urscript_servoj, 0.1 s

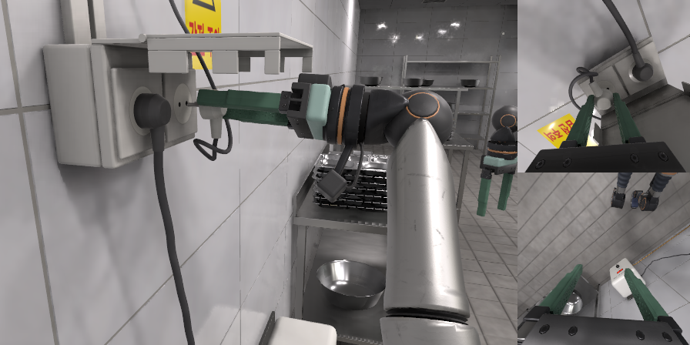R joints 139 28 -126 68 -48 100 -151, 484 -232 1152, 0 0 -100, 0 100 0, 80. L joints 156 74 -98 99 -142 84 -165, 402 565 1452, 72 69 5, -64 64 42, 34. Torso joints 298. Camera -30 747 1494, 84 -47 -26, -49 -87 1
servoj([2.4290, 0.4877, -2.1953, 1.1793, -0.8459, 1.7389, -2.6285]) # right
rq_move(0) # right
servoj([2.7284, 1.2864, -1.7178, 1.7245, -2.4727, 1.4705, -2.8743]) # left
rq_move(146) # left
set_torso([0.298])

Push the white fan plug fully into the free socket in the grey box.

servoj([2.4292, 0.4886, -2.1955, 1.1799, -0.8460, 1.7387, -2.6287]) # right
servoj([2.7215, 1.2897, -1.7193, 1.7105, -2.4758, 1.4525, -2.8808]) # left
rq_move(255) # left
